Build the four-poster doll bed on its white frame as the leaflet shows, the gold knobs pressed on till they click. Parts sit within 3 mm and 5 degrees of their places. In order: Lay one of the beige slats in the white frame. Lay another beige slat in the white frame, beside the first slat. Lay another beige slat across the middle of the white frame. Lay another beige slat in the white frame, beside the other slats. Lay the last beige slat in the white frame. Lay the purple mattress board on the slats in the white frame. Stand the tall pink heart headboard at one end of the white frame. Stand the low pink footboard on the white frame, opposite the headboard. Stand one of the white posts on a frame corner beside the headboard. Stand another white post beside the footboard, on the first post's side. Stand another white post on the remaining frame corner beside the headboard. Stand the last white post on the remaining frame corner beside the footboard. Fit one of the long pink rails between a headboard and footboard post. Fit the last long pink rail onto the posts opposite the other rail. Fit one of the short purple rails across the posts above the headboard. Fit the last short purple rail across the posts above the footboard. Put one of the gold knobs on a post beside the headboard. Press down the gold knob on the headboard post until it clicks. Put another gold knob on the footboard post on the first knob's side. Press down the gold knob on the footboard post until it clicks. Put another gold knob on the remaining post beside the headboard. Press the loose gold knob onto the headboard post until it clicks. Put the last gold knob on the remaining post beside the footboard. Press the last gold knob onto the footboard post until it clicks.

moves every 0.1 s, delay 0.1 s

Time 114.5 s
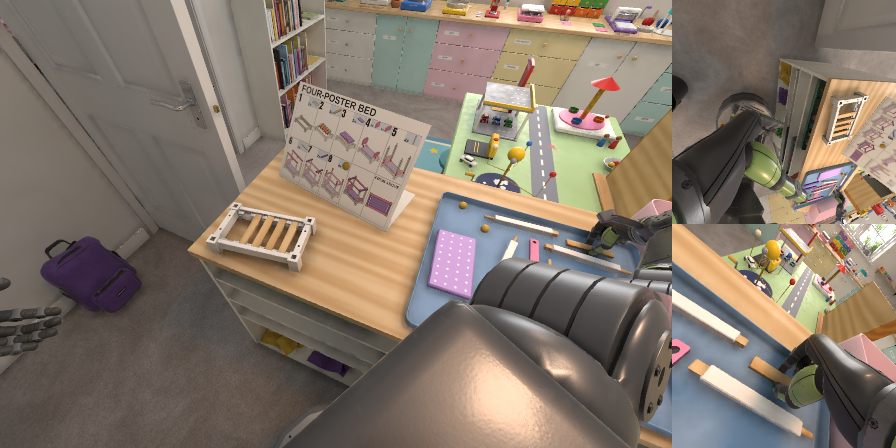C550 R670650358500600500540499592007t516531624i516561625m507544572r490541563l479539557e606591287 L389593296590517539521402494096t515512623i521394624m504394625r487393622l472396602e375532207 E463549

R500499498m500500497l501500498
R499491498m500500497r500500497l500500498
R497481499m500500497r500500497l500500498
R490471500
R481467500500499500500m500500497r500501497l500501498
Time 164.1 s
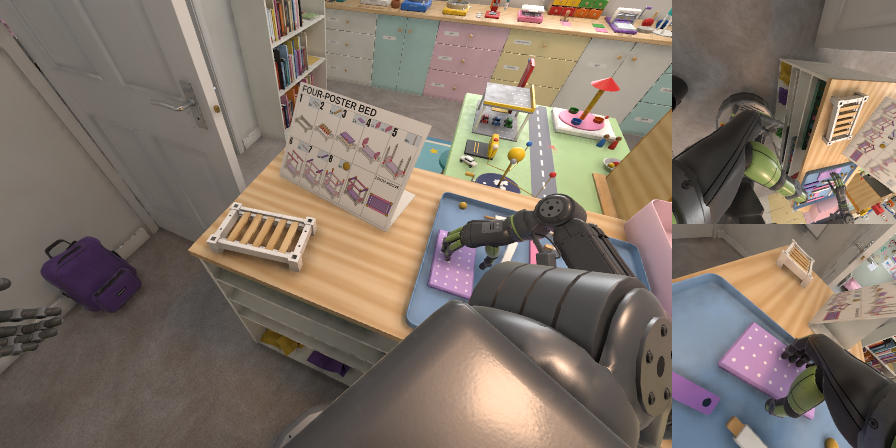C549 R581646345500600501407499536069t515505624i521588625m503591625r488589622l473588610e603599266 L389594296590517539521402494096t515512623i521394624m504394625r487393622l472396602e375532207 E463549

R497490500t500482499i500518499m501517500r500514500l499517492
R492487501t500480496i500518497m501521497r500518498l500517492
R489491501i500513496m501515497l499514493
R489497501t500494498r500509498
R493499500t500499499i500506497l500503498
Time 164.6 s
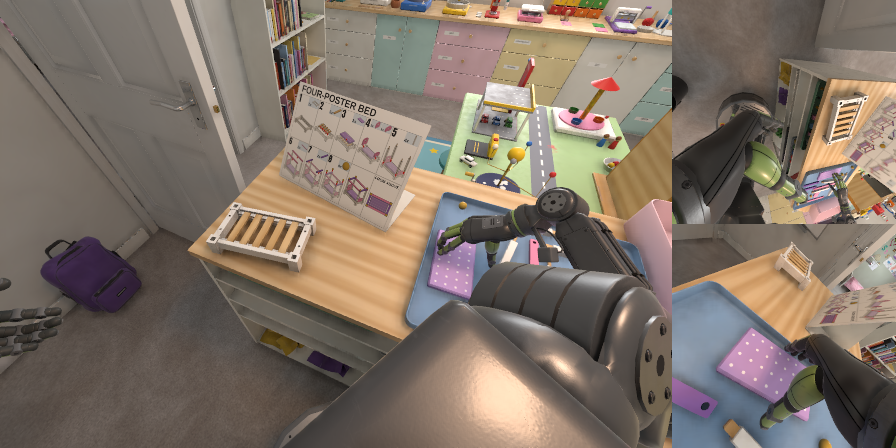C550 R579642345500600500407500537096t515485621i521605624m504609624r488606620l473603603e604598266 L389594296590517539521402494096t515512623i521394624m504394625r487393622l472396602e375532207 E463549

Rl499503498
Rt500499499
hold
hold
R503497501t500510504i500487502m500489503r500488502l501489506
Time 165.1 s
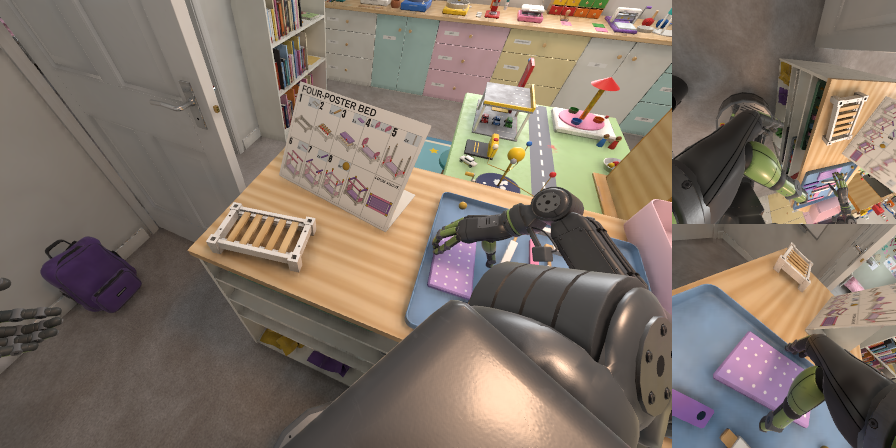C550 R577642346500600500407500536096t515484621i521607624m504610623r488611620l471608600e604598266 L389594296590517539521402494096t515512623i521394624m504394625r487393622l472396602e375532207 E463549

R505495502t500511504
R504496501t500511503m500490502
Rt500508501i500491500m500488500r500487500
Ri500496500m500489500
Rt500509500i500496500m500495500r500495500l500502499
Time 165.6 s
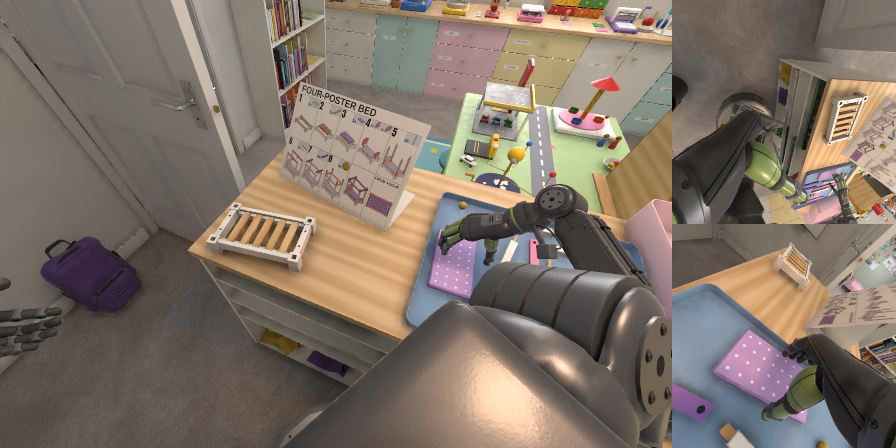C550 R578641346500600500407500537084t515496625i521593626m504597626r488597622l472597606e604598267 L389594296590517539521402494096t515512623i521394624m504394625r487393622l472396602e375532207 E463549

Rt500504500i500498500m500496500r500498500l499509495
Rt500503500
Rt500503500
Rt500506500i500498500l500503498
Rt500502500i501500500l501498502
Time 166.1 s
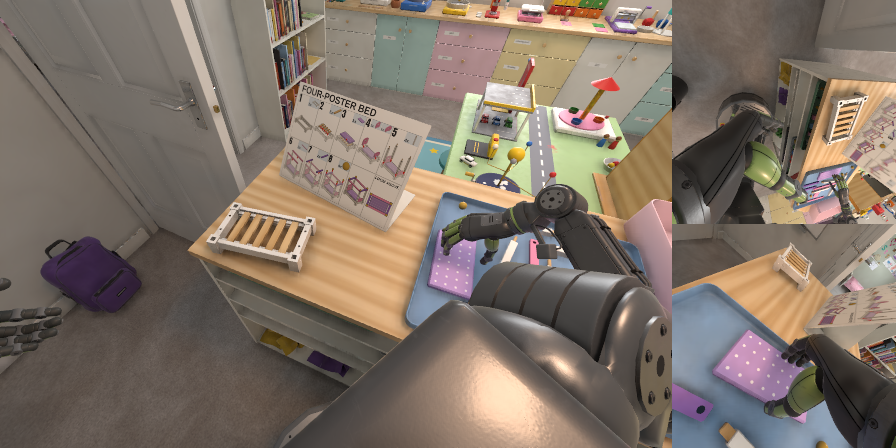C550 R578641346500600500407500537071t515503625i521588626m505589625r488589621l471606601e604598267 L389594296590517539521402494096t515512623i521394624m504394625r487393622l472396602e375532207 E463549

Rt500506500i500496500m500497500l501488507
Rt500499500i500501500m499500500l501484508
hold
hold
R500502500m500501500
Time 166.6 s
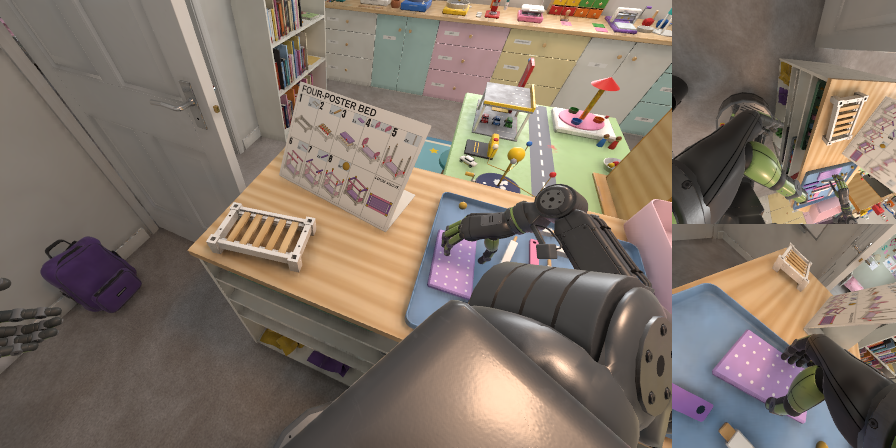C550 R578641346500600500407500537066t515507625i521587626m504588625r488589621l473590609e604598267 L389594296590517539521402494096t515512623i521394624m504394625r487393622l472396602e375532207 E463549

R500506500
R500508499
R500509499
R500508499
R500505499
